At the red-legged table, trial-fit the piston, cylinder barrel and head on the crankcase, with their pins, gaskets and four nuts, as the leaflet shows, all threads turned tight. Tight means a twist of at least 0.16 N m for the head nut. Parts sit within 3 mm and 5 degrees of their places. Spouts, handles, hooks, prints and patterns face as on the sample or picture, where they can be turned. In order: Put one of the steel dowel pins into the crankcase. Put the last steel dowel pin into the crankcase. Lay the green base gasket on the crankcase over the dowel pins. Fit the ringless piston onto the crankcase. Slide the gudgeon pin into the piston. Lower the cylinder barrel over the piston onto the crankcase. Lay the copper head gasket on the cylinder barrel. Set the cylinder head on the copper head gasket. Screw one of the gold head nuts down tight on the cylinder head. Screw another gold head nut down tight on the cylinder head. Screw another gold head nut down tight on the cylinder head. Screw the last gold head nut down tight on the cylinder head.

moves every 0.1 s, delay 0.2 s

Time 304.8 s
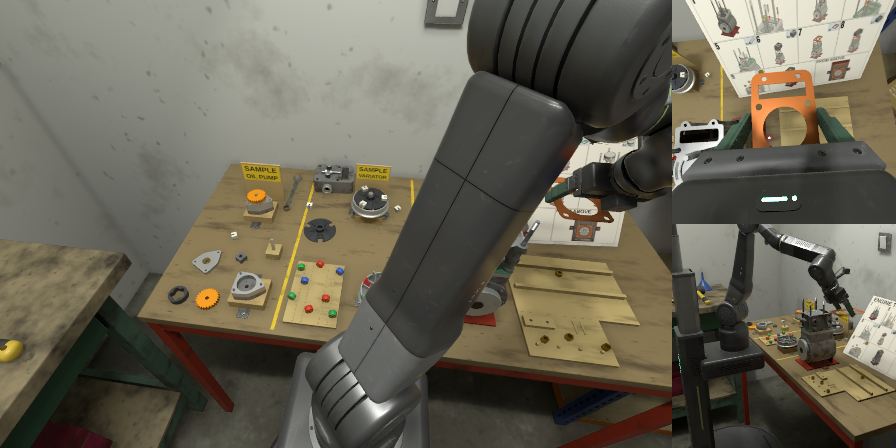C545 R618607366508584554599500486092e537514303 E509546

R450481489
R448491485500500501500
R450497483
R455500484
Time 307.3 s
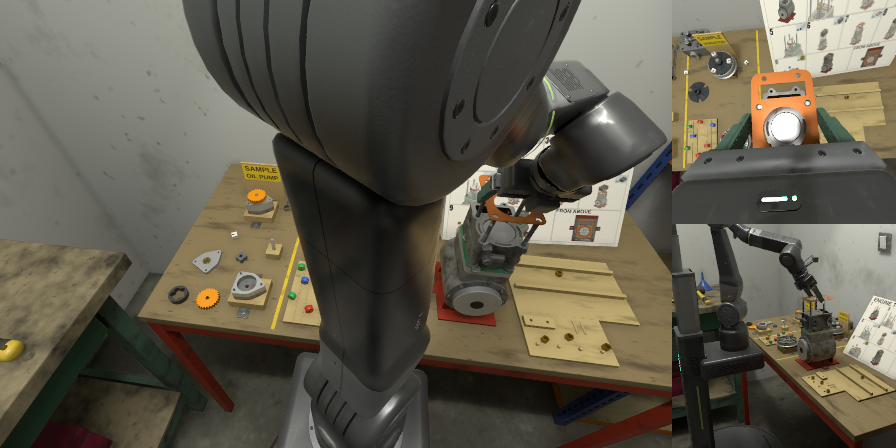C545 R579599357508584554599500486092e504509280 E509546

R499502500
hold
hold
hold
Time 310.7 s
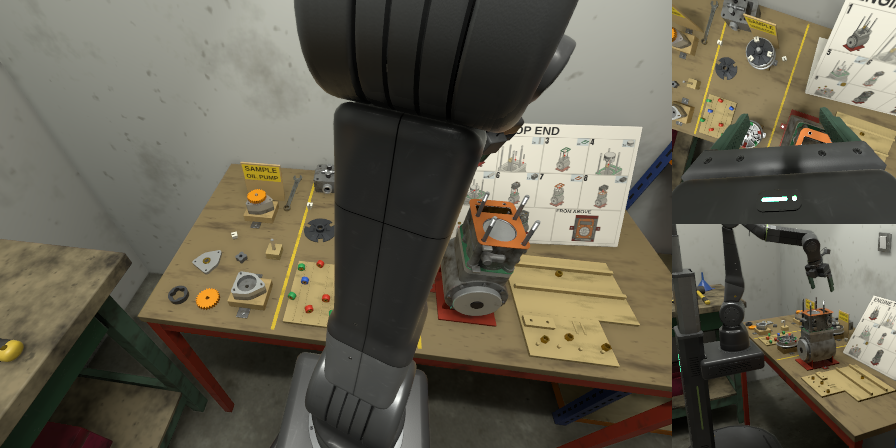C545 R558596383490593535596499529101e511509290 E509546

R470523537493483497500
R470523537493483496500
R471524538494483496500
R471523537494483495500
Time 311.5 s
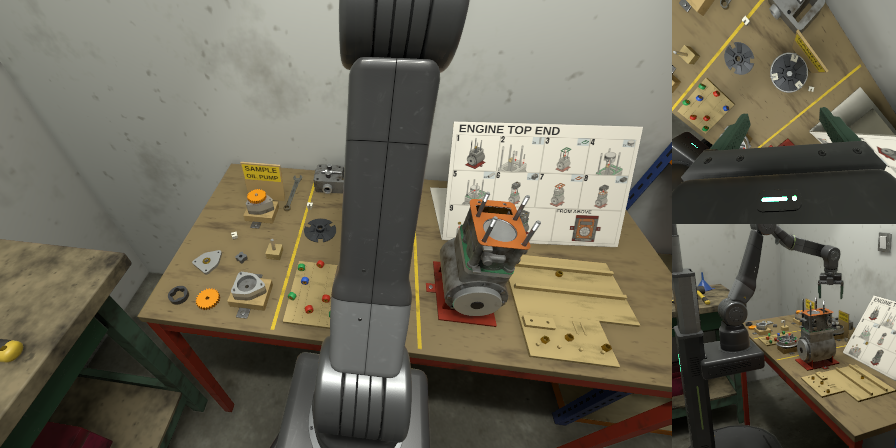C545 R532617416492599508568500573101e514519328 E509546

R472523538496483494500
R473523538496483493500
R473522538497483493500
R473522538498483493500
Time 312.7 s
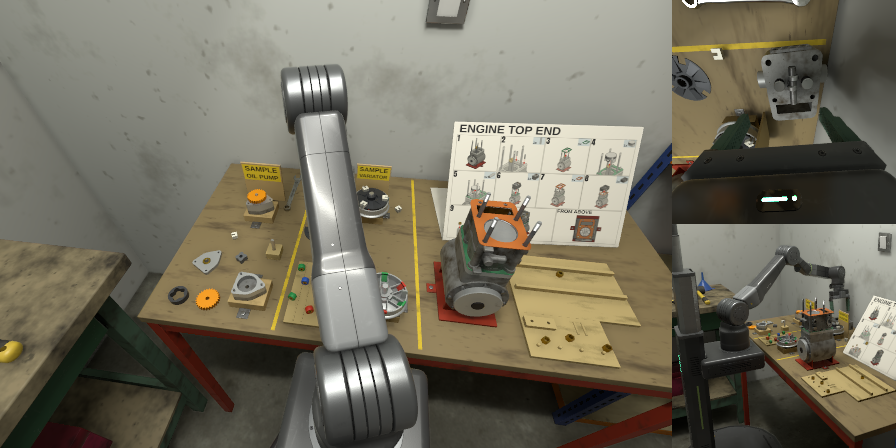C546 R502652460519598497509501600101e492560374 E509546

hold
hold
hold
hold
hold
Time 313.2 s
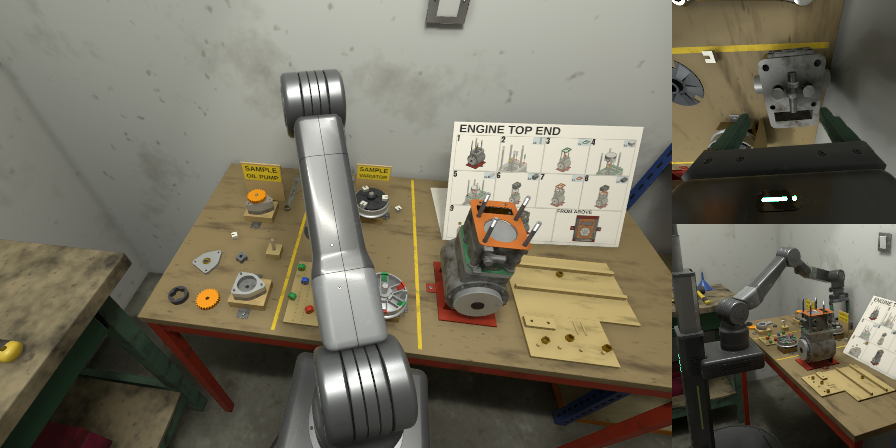C546 R502656460519598498508500600101e491563376 E509546

R501498498
R502498497
hold
hold
hold
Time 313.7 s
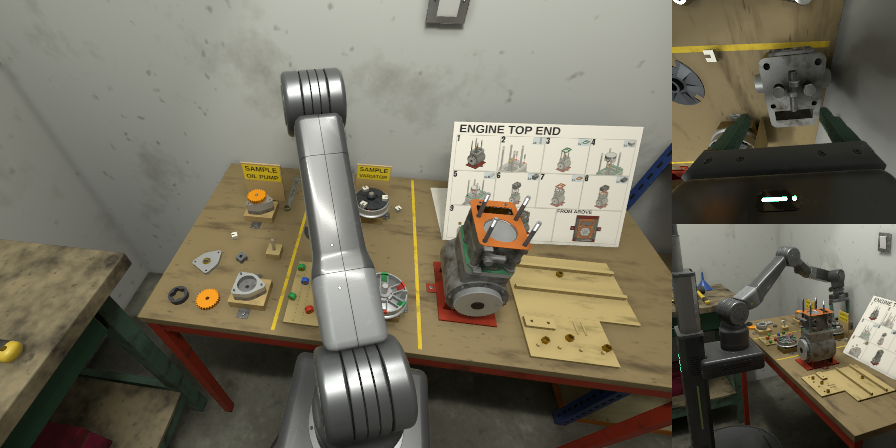C545 R502656460519598499508500600101e491562375 E509546

R501506504499500493500
R502512509499500487500
R501516510499500487500
R502515507500500490500
R501514503500500494500
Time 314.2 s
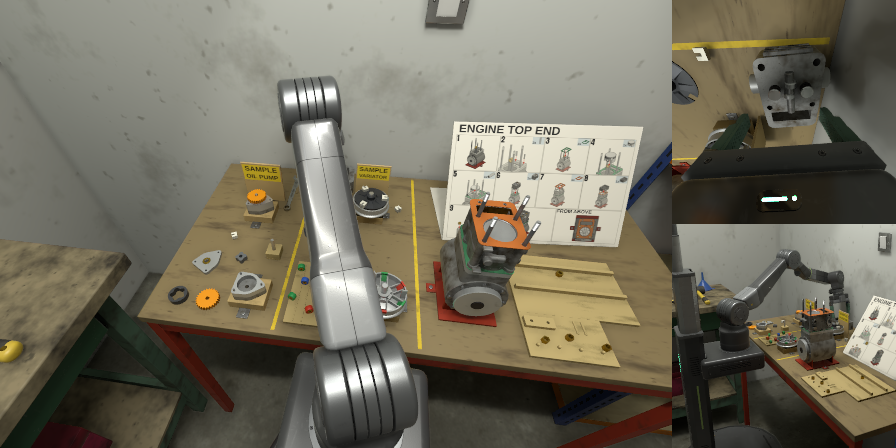C545 R503659462528596497508500600101e489567378 E509546

R501513501
R501512499
R501509499
R501505498
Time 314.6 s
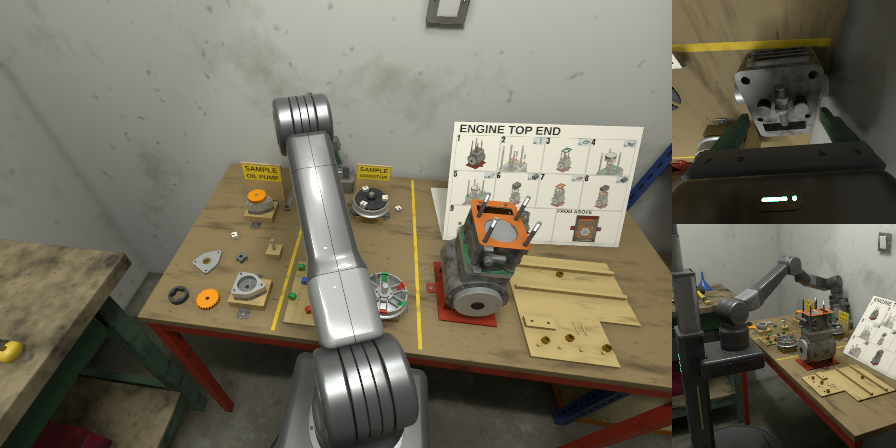C546 R503665464538593497509500600101e486575381 E509546

hold
R501499499
hold
R501499499500500500460
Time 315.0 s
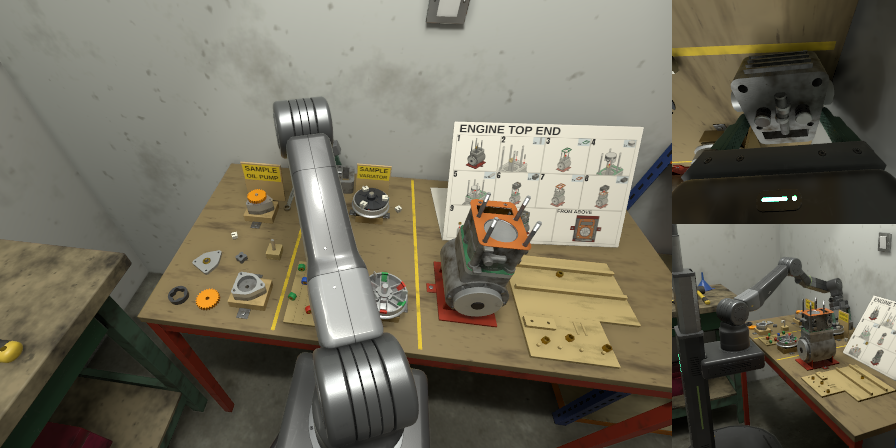C546 R503668464538593497509500600101e486577381 E509546

R501499499500500500460
R500499499500500500460
hold
hold
R501499499500500500490
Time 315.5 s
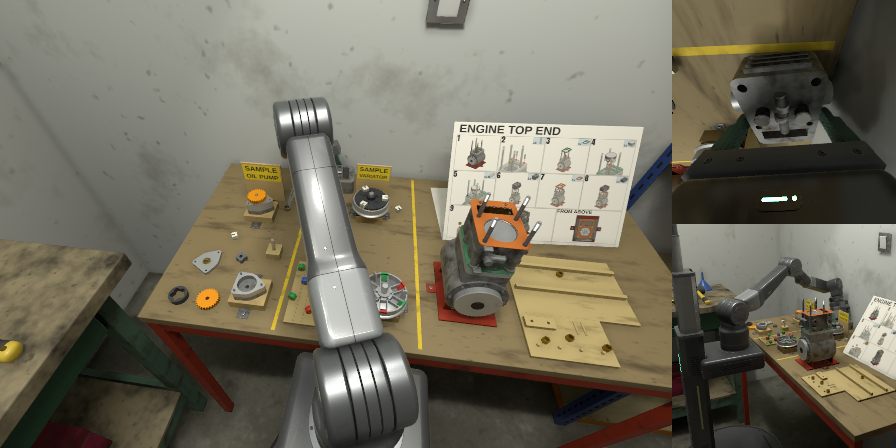C546 R503668464538593497509500600095e486577382 E509546

R501498499500500500490
R501490499500500500490
R501479499
R501467499
R499458499
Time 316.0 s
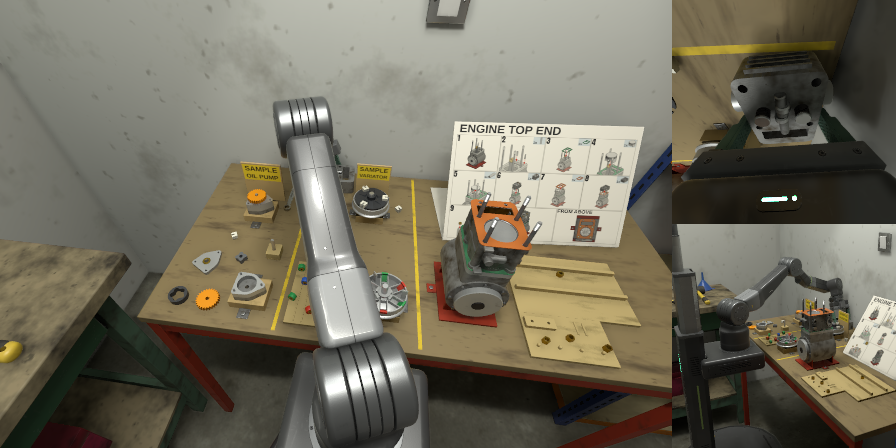C546 R503667463538592496509501600092e486577381 E509546

R499458499
R500461500
R501463499
R501462499
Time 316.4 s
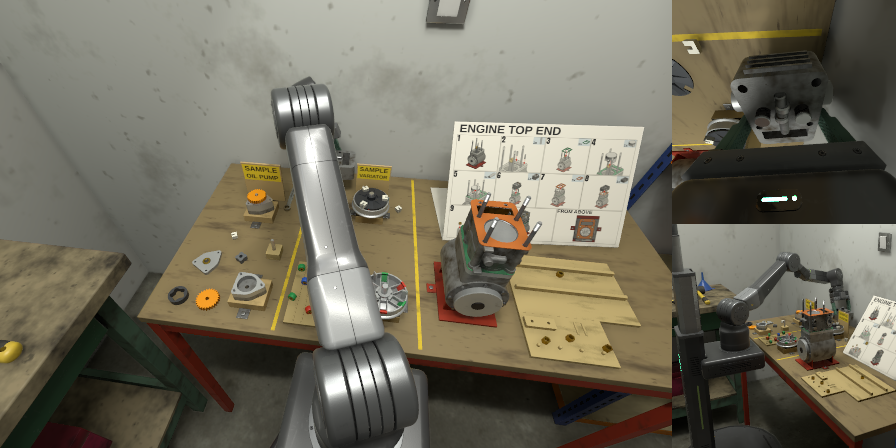C546 R503652464538593496509501600092e486570378 E509546

R500463499
R501464498
R506465491501497500500
R513467483501493501500
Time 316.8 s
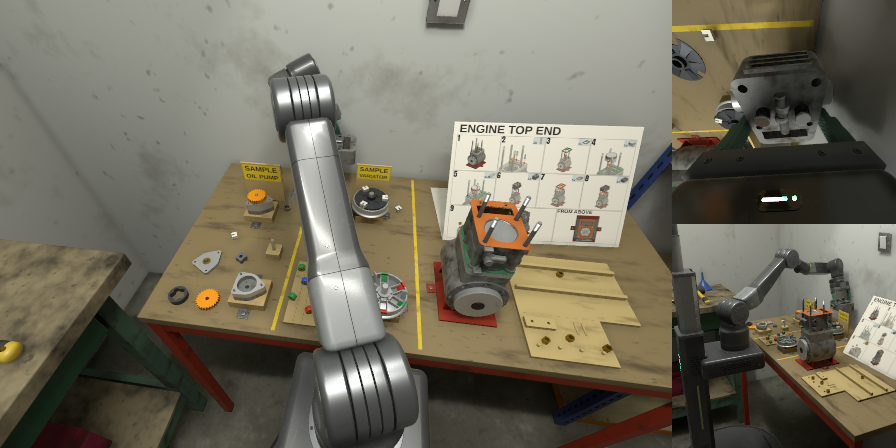C546 R503638464538593496509500600092e487565376 E509546

R521469472500489501500
R526473465500486500500
R528474461500484500500
R528474461500484500500
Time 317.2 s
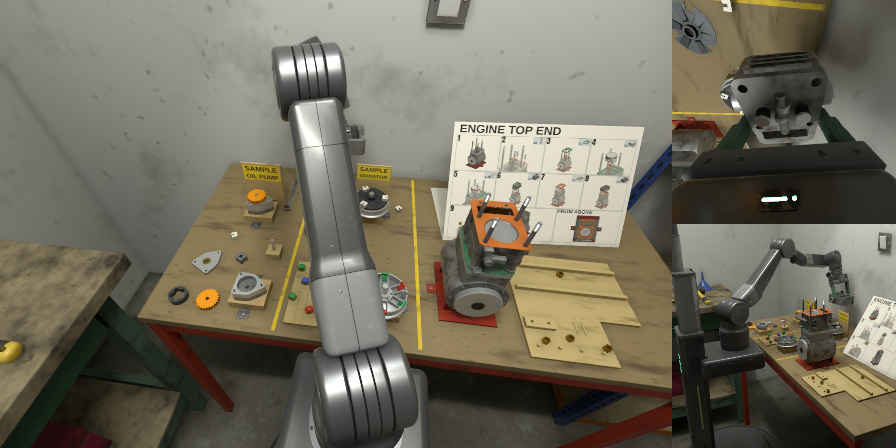C546 R510626455538593502496500600092e491551367 E509546

R529473461499484500500
R528474461499484501500
R528474461500485501500
R528474462500485500500
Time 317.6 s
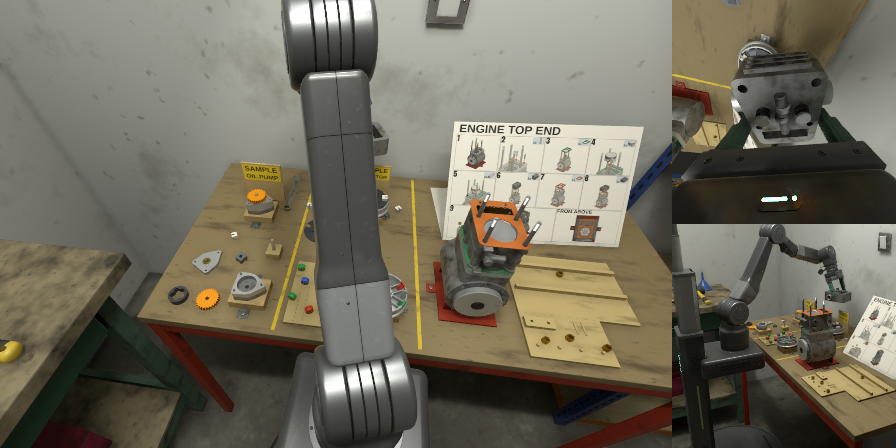C546 R522616439536593511471500596092e498531349 E509546

R528473462500484500500
R527474461500484500500
R527474461500485500500
R527474461499485500500
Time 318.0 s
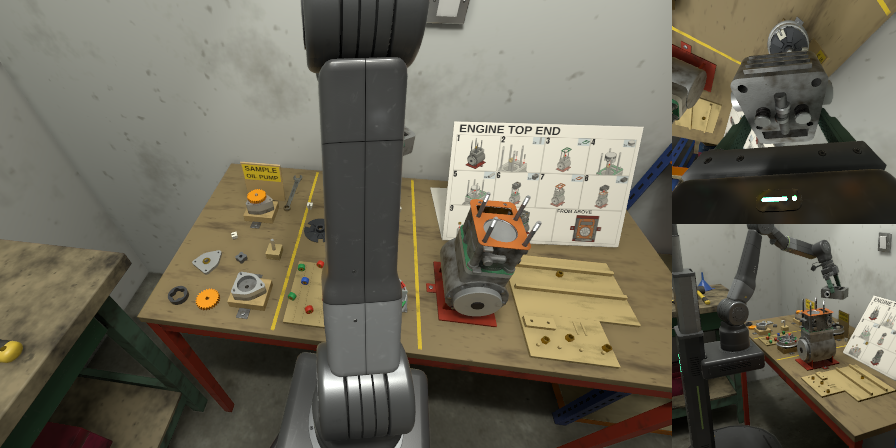C546 R534607423532593520448500586092e505519329 E509546

R528474461499485500500
R528474461500484500500
R527475461500484500500
R527476461500484500500
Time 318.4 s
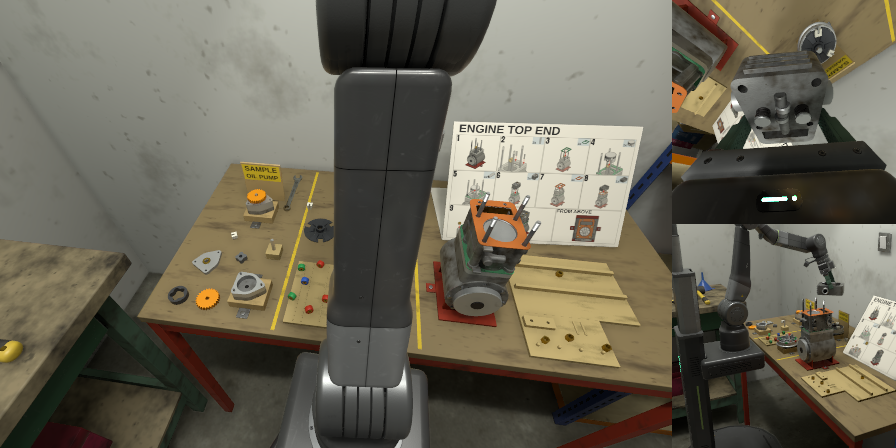C545 R546597406526593526429500571092e510512309 E509546

R528478461500484500500
R528480460500484500500
R528484458500485500500
R529488457499485500500
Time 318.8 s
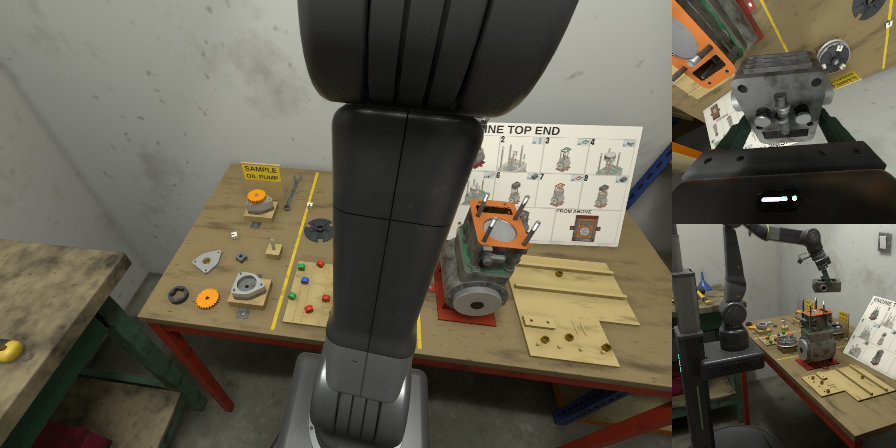C545 R559589390519593533414499551092e510509292 E509546

R530492457499484499500
R529495459500484499500
R526498462500486500500
R522499468499488500500
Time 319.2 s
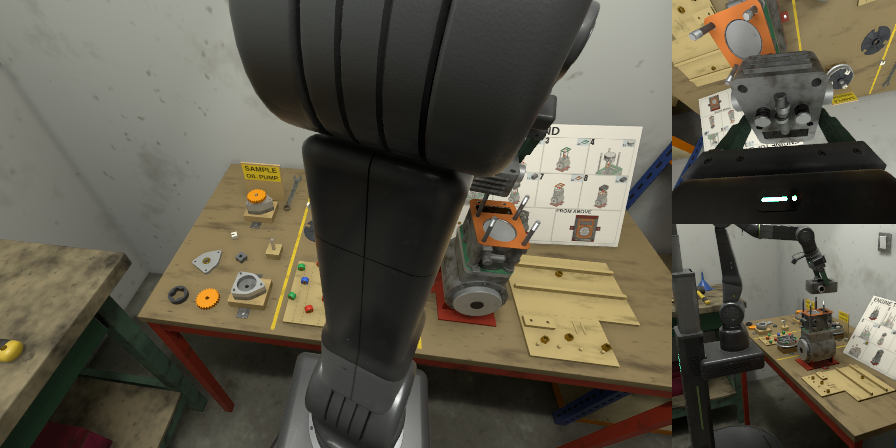C545 R571585372511592537404500528092e507509282 E509546

R514503480499493500500
R505506492
R500503498
hold
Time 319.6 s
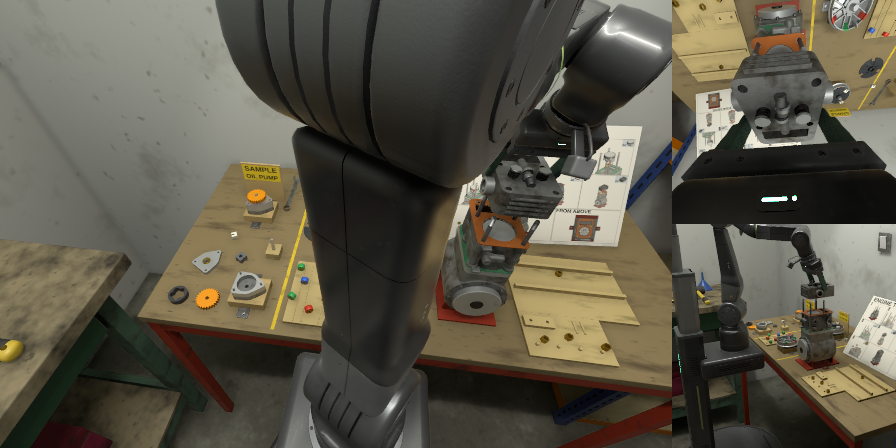C545 R579587360505592538401500514092e506509282 E509546

R499496499
hold
R499497499500499500500
hold
R499498499
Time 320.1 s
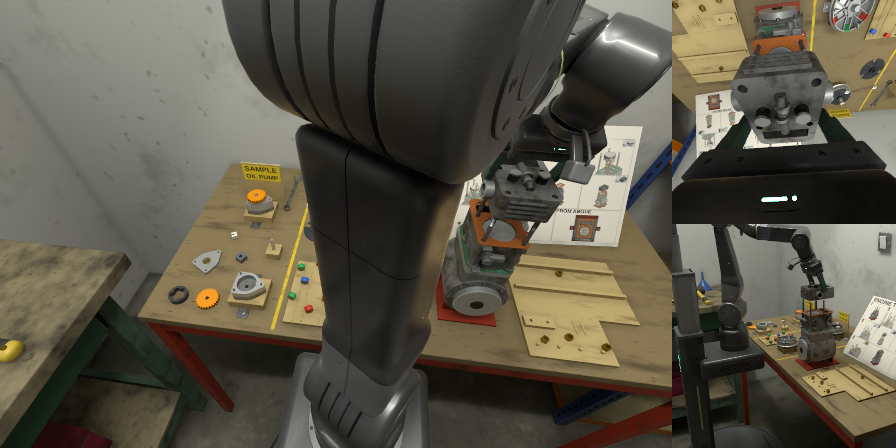C545 R580588360505593537401500514092e506509282 E509546

R499500499
R499502499
R499502499
R499501499
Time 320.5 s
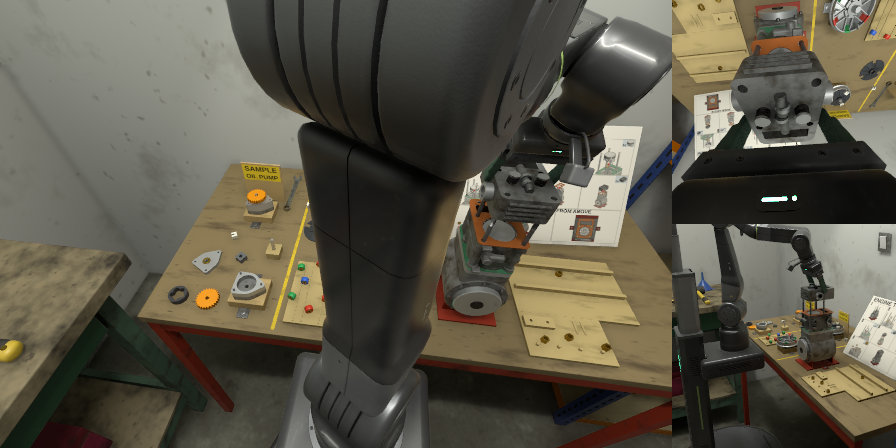C545 R580590360505593538401500514092e507509283 E509546

R499500499
R499500499
hold
hold
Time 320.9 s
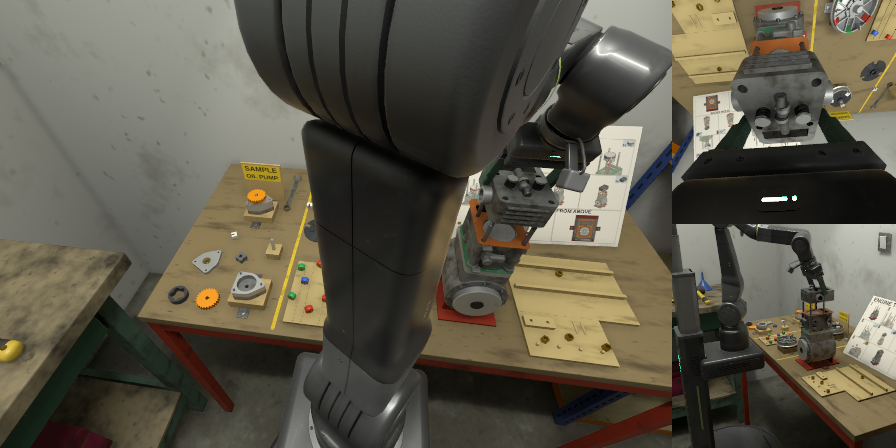C545 R580592360505593538401500514092e507509283 E509546

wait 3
R497497499
hold
hold
R499496499500500500500
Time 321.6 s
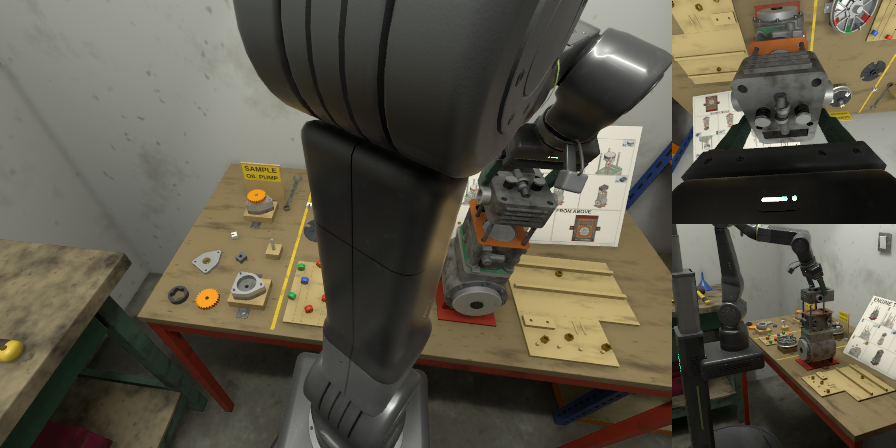C545 R579592361505593538401500514092e507509283 E509546

hold
R499497499
R499503499
R499511499
R498516499
R498517498
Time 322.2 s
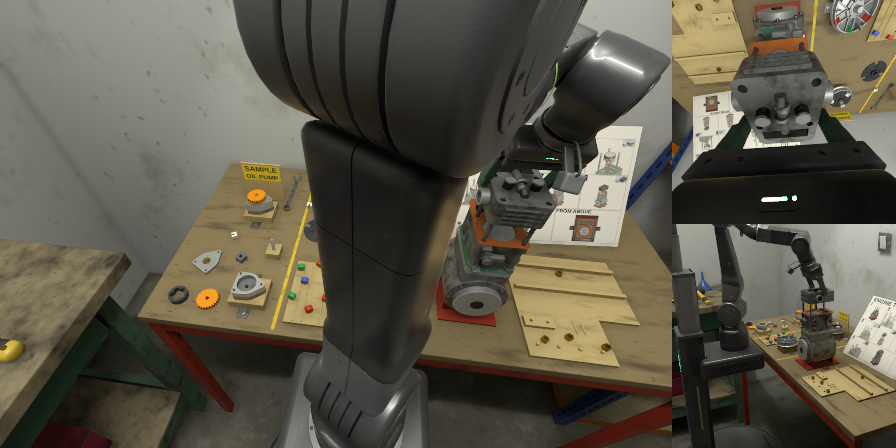C545 R579593361505593538401500514092e507509283 E509546

R498516499
R498514499
R498510499
R498506499
